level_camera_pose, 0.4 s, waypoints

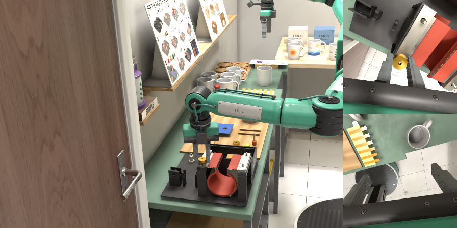R 452 542 2246, 0 100 0, 39 0 92, 110. L 51 704 1258, 0 100 1, 100 0 1, 24. Base. Camera 849, -3 39 92, 100 7 0
R613635812500600500539500592110 L513676565500600501600500501024 B500500500

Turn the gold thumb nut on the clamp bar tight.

L513676565500600501561500421019 B500499500
